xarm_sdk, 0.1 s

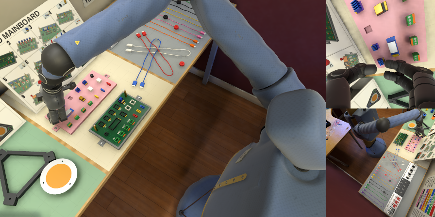R 848 182 786, 31 17 -94, -89 39 -23, 16, tips 0 -20 159, 15 18 160, -15 19 160. Base. Camera 233 352 1618, 27 -44 -85, -83 -56 3
arm.set_servo_cartesian([847.6, 181.6, 785.7, -166.3, 15.6, -109.6])
arm.set_gripper_position(89)
arm.move_thumb(0.0, -20.2, 158.5)
arm.move_index(15.2, 17.9, 160.3)
arm.move_middle(-15.2, 18.6, 160.4)
base.move(0.0, 0.0, 0.0)

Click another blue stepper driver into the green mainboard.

arm.set_servo_cartesian([849.3, 183.0, 777.6, -165.6, 16.6, -109.4])
arm.set_gripper_position(92)
arm.move_thumb(0.0, -20.2, 158.6)
arm.move_index(15.2, 18.2, 160.4)
arm.move_middle(-15.2, 17.9, 160.4)
base.move(0.0, 0.1, 0.0)
